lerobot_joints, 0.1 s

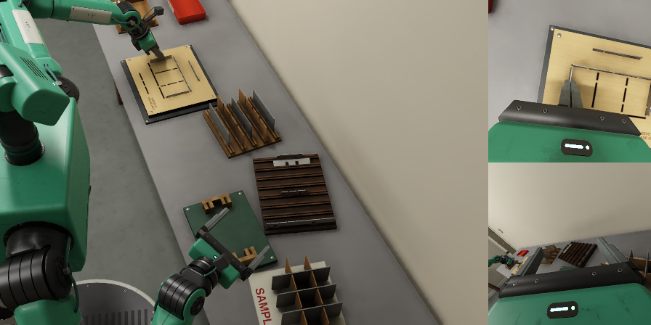R joints 17 41 -6 143 -122 51 26, 490 -157 291, 68 72 -10, 66 -67 -33, 110. L joints 69 115 -97 96 -80 38 -9, 324 781 45, 43 12 -90, 25 -97 -1, 1. Torso joints 580. Base. Camera 379 -934 1399, 9 66 -75, 99 -13 1
{"right_j1.pos": 16.8, "right_j2.pos": 40.7, "right_j3.pos": -6.4, "right_j4.pos": 142.9, "right_j5.pos": -121.8, "right_j6.pos": 51.3, "right_j7.pos": 26.0, "right_grip.pos": 100, "left_j1.pos": 69.0, "left_j2.pos": 114.5, "left_j3.pos": -96.5, "left_j4.pos": 95.9, "left_j5.pos": -79.7, "left_j6.pos": 37.6, "left_j7.pos": -8.6, "left_grip.pos": 1, "t1.pos": 580.0, "forward.pos": 0.0, "left.pos": 0.0, "turn_left.pos": 0.0}

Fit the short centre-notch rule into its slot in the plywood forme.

{"right_j1.pos": 17.6, "right_j2.pos": 40.4, "right_j3.pos": -6.9, "right_j4.pos": 142.8, "right_j5.pos": -122.2, "right_j6.pos": 51.9, "right_j7.pos": 26.4, "right_grip.pos": 100, "left_j1.pos": 68.8, "left_j2.pos": 112.6, "left_j3.pos": -98.8, "left_j4.pos": 94.3, "left_j5.pos": -79.0, "left_j6.pos": 36.2, "left_j7.pos": -9.2, "left_grip.pos": 0, "t1.pos": 578.6, "forward.pos": 0.1, "left.pos": 0.0, "turn_left.pos": 0.0}
